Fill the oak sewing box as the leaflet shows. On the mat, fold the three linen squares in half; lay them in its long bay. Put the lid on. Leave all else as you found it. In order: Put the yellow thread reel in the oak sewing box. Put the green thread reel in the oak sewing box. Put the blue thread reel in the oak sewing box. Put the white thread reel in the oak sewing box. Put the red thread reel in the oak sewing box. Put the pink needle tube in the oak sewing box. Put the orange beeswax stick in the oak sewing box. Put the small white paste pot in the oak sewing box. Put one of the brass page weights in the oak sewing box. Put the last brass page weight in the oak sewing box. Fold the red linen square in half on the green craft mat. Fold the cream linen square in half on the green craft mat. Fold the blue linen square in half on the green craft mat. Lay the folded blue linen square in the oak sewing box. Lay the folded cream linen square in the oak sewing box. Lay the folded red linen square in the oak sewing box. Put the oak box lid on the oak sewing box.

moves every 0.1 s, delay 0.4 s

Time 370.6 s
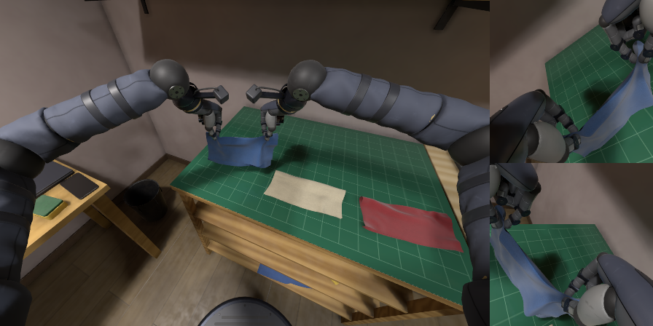C545 R517582362495600496471503596000t515541623i517555624m506545563r490543556l478542551e598544306 L476582363504600496467497406000t515458623i516444624m507455562r490457556l478458551e396552305 E500545

R510495501500491500500 L511495489500491500500
R510495502500491500500 L512495489500492500500
R509495501500491500500 L512495489499492500500
R509496501500492500500 L512496488499491500500
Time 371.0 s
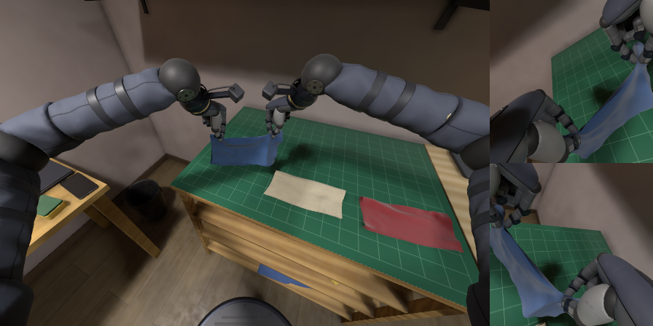C545 R522580363496600495457503590000t515541623i517555624m506545563r490543556l478542551e603545303 L482579358505600497481497402000t515458623i516444624m507455562r490457556l478458551e400548307 E500545

R510496501500492500500 L512496488500491500500
R510495501500491500500 L512495489500492501500
R509495501500491500500 L512495489500492501500
R508496501500492500500e503497497 L511496490500492500500
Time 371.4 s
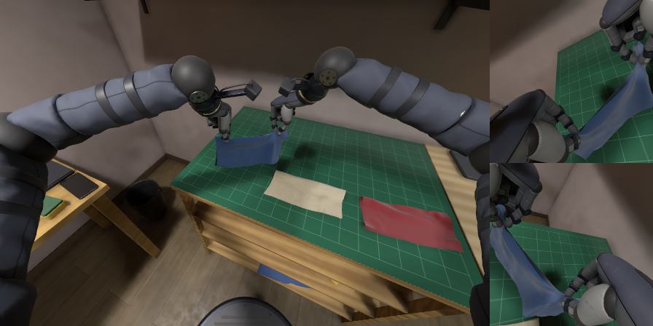C545 R525578363497600495447503585000t515541623i517555624m506545563r490543556l478542551e605546301 L486578353505600496492497400000t515458623i516444624m507455562r490457556l478458551e404546309 E500545

Re502497498 L507498494500495500500
hold
hold
R500500500
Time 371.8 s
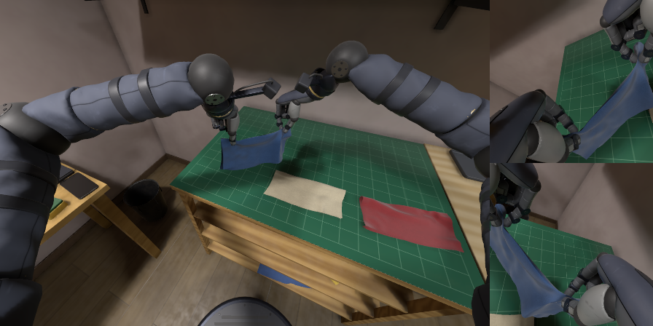C545 R529576364497600495437503577000t515542623i517555624m506545563r490543556l478542551e607547300 L492576349505600498505497400000t514458623i516444624m507455562r490457556l478458551e410543312 E500545

L500500500
hold
R500499499500499500500
hold
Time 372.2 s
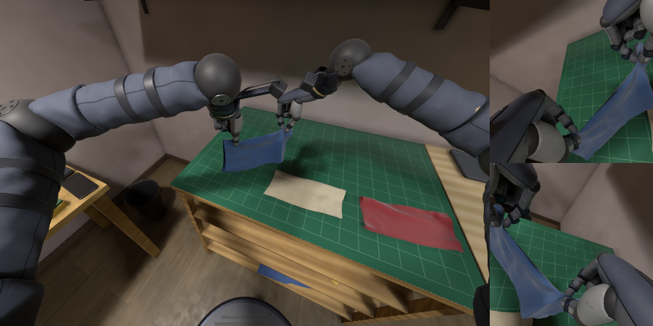C545 R530576364498600495435503576000t515542623i517555624m506545563r490543556l478542551e607546299 L493575348505600498508497400000t514458623i516444624m507455562r490457556l478458551e413542313 E500545

R500500500500500500500
hold
hold
hold
